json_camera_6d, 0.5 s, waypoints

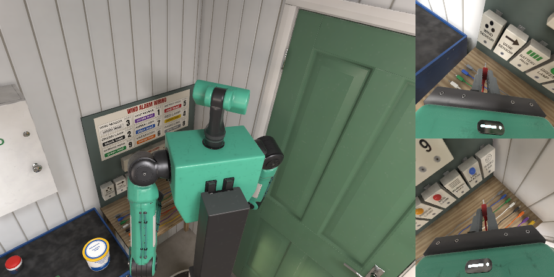R -110 164 1679, -21 21 96, 97 -5 22, 12. L -431 343 1498, -76 23 61, 38 -61 69, 12. Base. Camera 1342, 9 -80 -59
{"right": {"position": [-0.110, 0.164, 1.679], "rotation": [-0.092, -0.977, 0.192, 0.973, -0.048, 0.224], "gripper": 0.012}, "left": {"position": [-0.431, 0.343, 1.498], "rotation": [-0.534, -0.757, -0.378, 0.377, -0.613, 0.695], "gripper": 0.012}, "base": [0.000, 0.000, 0.000]}

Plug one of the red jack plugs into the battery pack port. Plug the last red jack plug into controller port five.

{"right": {"position": [-0.174, 0.127, 1.585], "rotation": [-0.289, -0.949, 0.130, 0.881, -0.210, 0.424], "gripper": 0.000}, "left": {"position": [-0.390, 0.302, 1.542], "rotation": [-0.487, -0.859, -0.160, 0.593, -0.459, 0.661], "gripper": 0.000}, "base": [0.000, 0.000, 0.000]}
